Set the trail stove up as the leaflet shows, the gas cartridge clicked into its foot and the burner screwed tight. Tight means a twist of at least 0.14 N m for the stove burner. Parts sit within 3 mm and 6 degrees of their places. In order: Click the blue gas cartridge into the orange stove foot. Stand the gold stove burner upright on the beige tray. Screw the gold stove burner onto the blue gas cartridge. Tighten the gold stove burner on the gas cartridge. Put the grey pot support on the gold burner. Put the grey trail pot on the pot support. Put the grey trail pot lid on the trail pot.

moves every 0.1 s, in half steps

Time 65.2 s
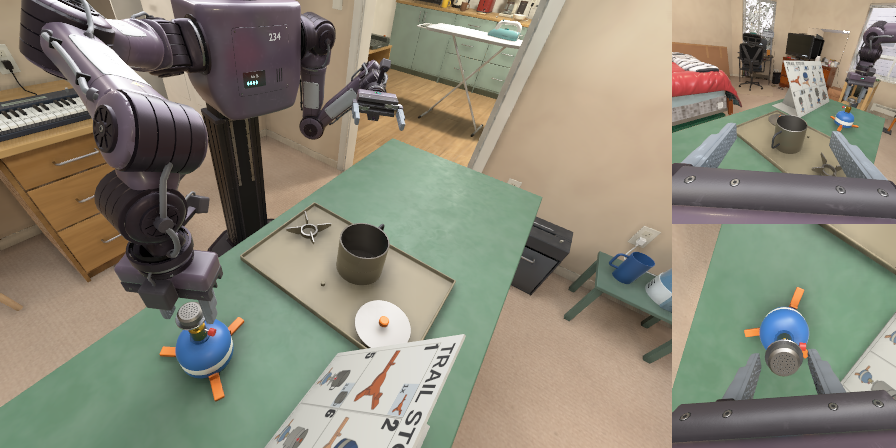C542 R452604313500600500600500502055e408526373 L534577440503514401400494497110e488621528

R501498504500398500500
R500498503500398500500e511484506
R498498504500398500500
R498496504500398500500
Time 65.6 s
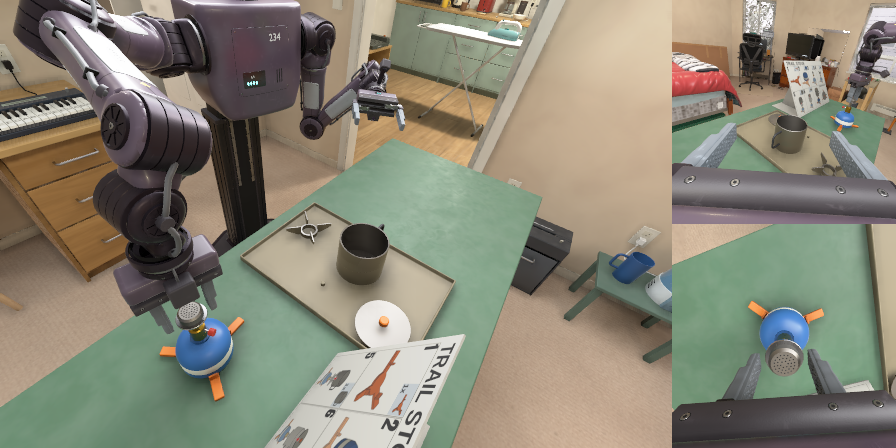C542 R452604313500600500570500572055e409523374 L534577440503514401400494497110e488621528

R500496503500398500500
R500496503500398500500
R500498503500398500500
R500498503500398500500e508500500
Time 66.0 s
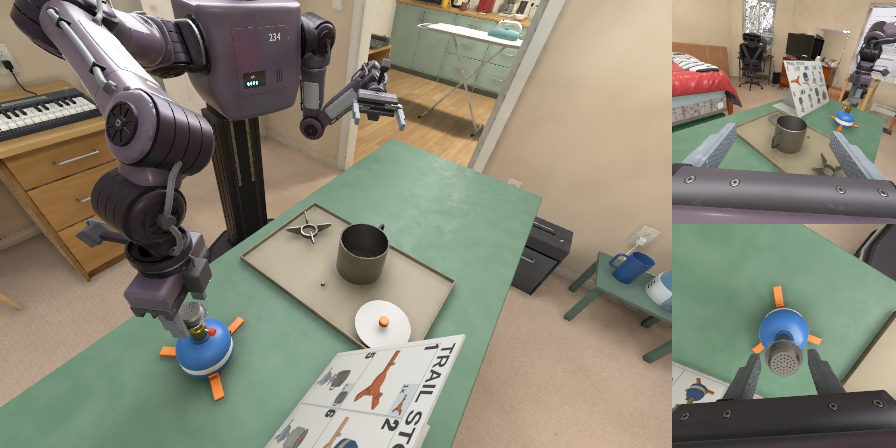C542 R452604313500600500499500600055e410520375 L534577440503514401400494497110e488621528

R498498504499398501500
R498500504499398501500e504504499
R500498503500398500500
R500498503500398500500e507506499
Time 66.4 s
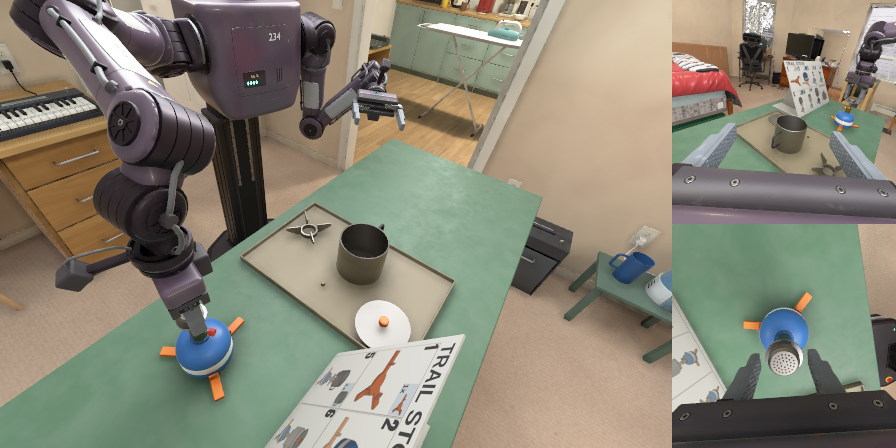C542 R452604314500600500436500577055e410520375 L534577440503514401400494497110e487621528

R500496503500398500500
R498498504500398500500e506506497
R500496503500398500500
R497498503500398500500e506506497
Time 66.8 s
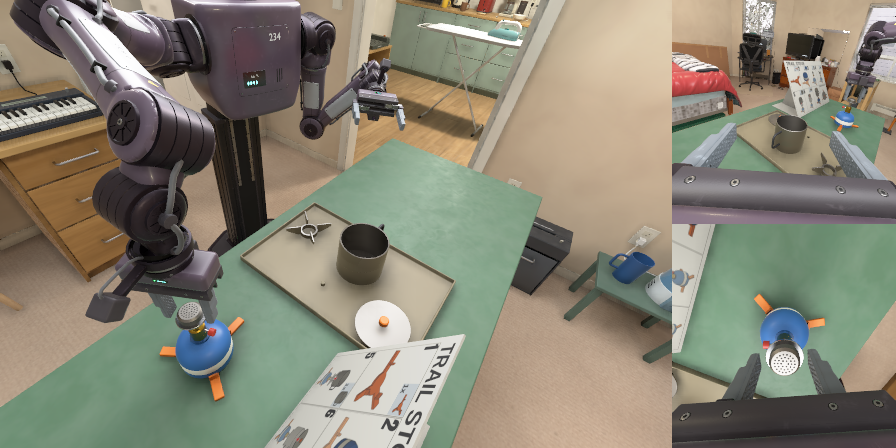C542 R452604313500600500400500500055e410520375 L534577440503514401400494497110e488621528

R500498503500398500500
R498498504500398500500e507506499
R501496504500398500500
R500498503500398500500e506504500
